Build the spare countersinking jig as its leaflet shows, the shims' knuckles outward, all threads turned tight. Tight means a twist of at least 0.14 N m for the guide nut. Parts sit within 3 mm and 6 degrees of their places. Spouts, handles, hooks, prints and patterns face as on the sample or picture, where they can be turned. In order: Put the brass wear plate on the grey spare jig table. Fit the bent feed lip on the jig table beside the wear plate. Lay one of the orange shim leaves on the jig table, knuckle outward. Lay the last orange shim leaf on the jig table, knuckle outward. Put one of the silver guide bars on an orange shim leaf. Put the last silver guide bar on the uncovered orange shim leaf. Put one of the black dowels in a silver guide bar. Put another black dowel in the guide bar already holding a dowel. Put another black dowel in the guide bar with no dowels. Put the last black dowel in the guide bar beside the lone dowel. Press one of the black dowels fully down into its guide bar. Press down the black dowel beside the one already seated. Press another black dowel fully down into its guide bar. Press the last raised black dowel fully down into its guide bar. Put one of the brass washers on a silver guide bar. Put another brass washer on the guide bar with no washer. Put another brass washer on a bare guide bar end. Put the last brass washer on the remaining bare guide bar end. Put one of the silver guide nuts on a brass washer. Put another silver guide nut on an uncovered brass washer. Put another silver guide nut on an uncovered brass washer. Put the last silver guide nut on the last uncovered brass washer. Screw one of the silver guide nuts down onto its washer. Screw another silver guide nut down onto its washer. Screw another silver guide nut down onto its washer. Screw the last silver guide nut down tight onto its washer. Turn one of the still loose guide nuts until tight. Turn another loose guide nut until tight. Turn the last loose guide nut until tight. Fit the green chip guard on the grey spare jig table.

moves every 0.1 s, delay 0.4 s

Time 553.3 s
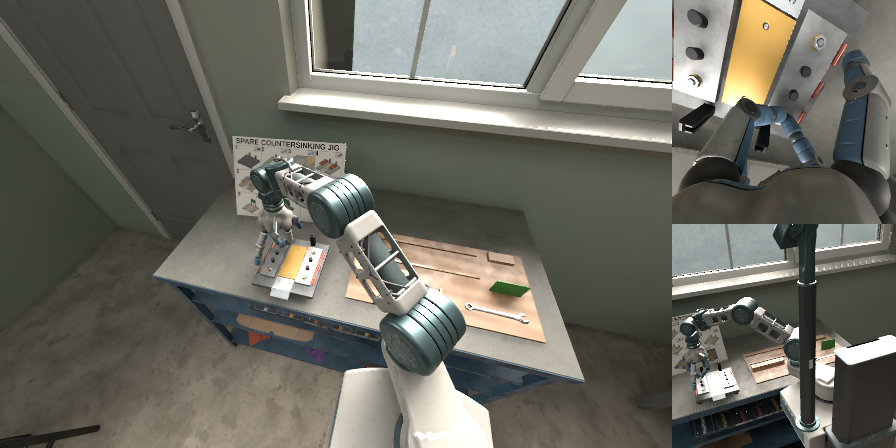C548 R452666382496600494419500559000t500491654i600500655m500507654r401500655e502580335

R500501499499514500500
R500502500499515500500
R501502500500513500500
R501502500500509500500
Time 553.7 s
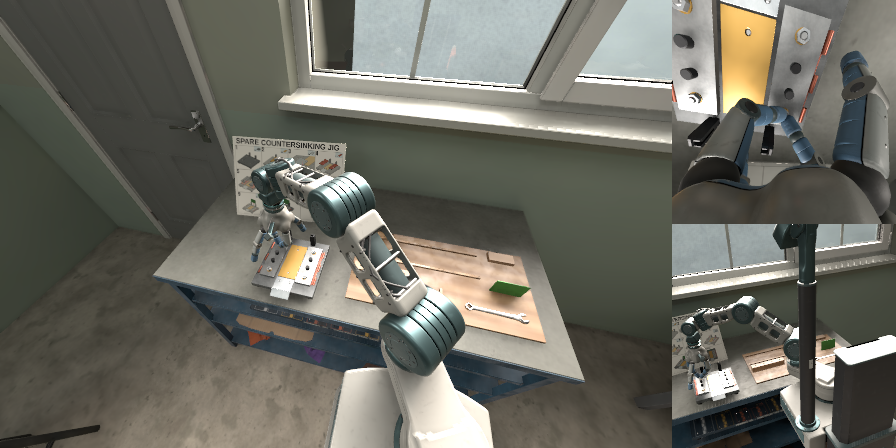C548 R452666382495600496433500574000t500492654i598500656m500507654r402500655e502578335

R500502500500506499500
R500502500500505499500
R500502500500505500500
R500502500500505500500
